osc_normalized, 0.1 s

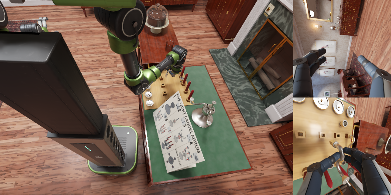R 410 -484 969, 51 17 -84, 80 29 54, 5, tips 0 -11 144, 12 10 146, -12 11 146. L 501 326 1233, 95 24 -18, -17 -4 -98, 80, tips 0 49 146, 12 -48 147, -12 -48 147. Base. Camera -368 -304 1817, 53 -1 -85, 2 -100 2

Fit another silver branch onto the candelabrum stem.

[-0.104, -0.096, 0.038, -0.002, 0.000, 0.103, 1.00, 0.000, 0.000, 0.000, 0.000, 0.000, 0.000, 0.000, 0.000, 0.000, 0.000, 0.000, 0.000, 0.000, 0.000, 0.000, -0.27, 0.000, 0.000, 0.000, 0.000, 0.000, 0.000, 0.000, 0.000, 0.000, 0.000, 0.000, 0.000]
